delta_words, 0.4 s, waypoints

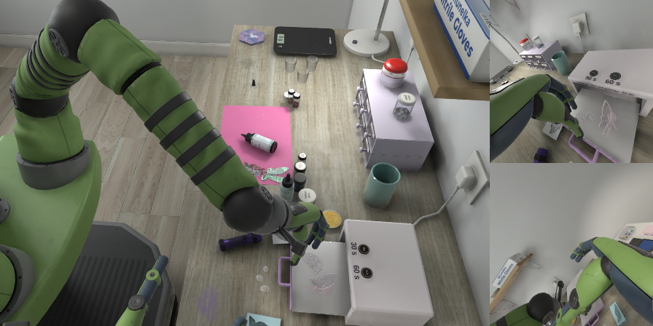R -64 498 206, 64 7 77, 77 0 -64, 118, tips 15 -28 141, 23 110 144, 6 110 144. L 117 723 390, 12 99 -9, -71 2 -70, 40, tips 15 -13 147, 23 -69 144, 6 -68 144. Camera 790, 0 76 66, 100 0 0

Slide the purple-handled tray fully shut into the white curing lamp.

R right 0 tipaway 0 L left 95 down 4 near 32 tipnear 10 ccw 9 tipright 10 open 1t500500500i499500500m500500500
